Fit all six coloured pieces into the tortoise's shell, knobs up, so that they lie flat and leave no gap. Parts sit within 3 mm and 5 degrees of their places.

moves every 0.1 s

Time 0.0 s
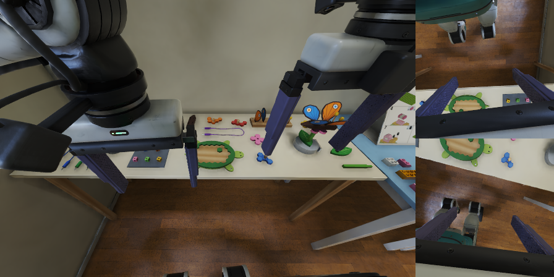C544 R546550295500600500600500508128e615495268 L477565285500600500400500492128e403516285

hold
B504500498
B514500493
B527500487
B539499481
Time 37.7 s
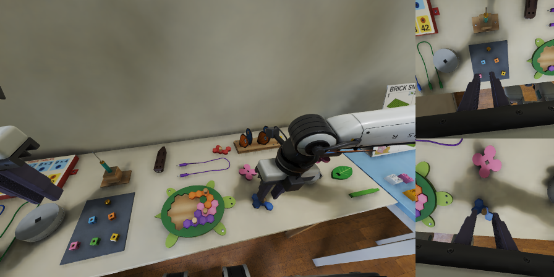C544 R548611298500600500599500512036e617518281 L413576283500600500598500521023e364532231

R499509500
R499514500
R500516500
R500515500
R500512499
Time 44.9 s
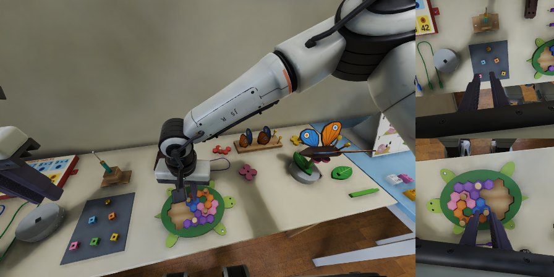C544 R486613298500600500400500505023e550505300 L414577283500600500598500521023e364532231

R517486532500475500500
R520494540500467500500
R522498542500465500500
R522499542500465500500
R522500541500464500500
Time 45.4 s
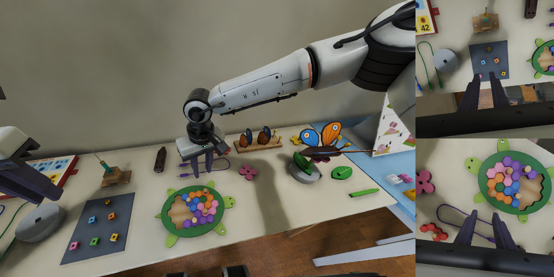C544 R497608320500600499414499449035e565511304 L413577283500600500598500521023e364532231

R522501541501464500500
R522500542501464500500
R521500542501464500500
R521500541501465500500
R521501538501468499500
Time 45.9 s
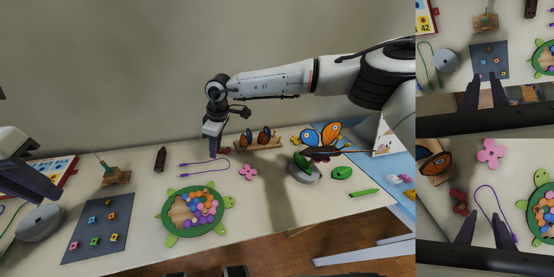C544 R509608343500600500466500406035e572520305 L413577283500600500598500521023e364532231

R518501534500474499500
R513504526500482500500
R507508514501491500500
R503508505
R500504502
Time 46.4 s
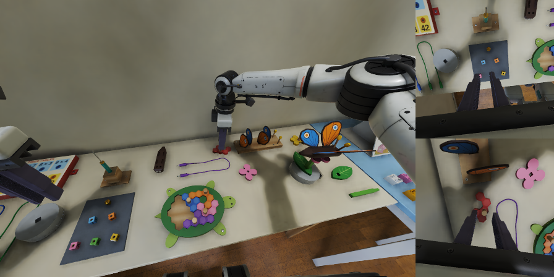C544 R516610354500600500493500400035e571525307 L413577283500600500598500521023e364532231

R500501501
R500500500500500500500
hold
hold
R500504499
R500509499
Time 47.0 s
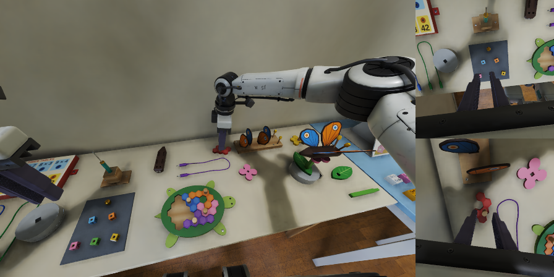C544 R516612354500600500493500400035e571526307 L413577283500600500598500521023e364532231

R500514500e497504501
R499516500
R500515500
R500512500
R500508500
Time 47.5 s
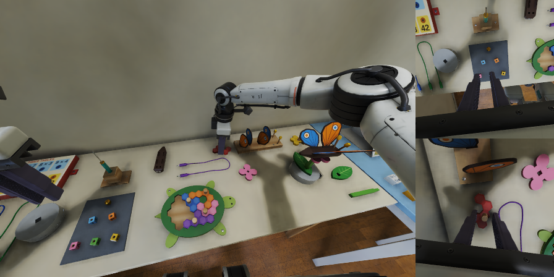C544 R516619354500600500493500400035e570529307 L413577283500600500598500521023e364532231

R500504500
R500501500
hold
R500500500500500500464
R500500500
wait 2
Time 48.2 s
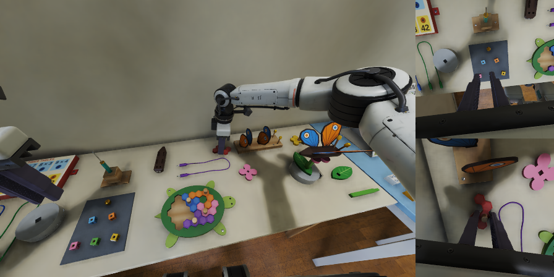C544 R516620354500600500493500400015e569530307 L413577283500600500598500521023e364532231

hold
hold
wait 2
R500495500
R499487499500501500500
R497477495500505500500
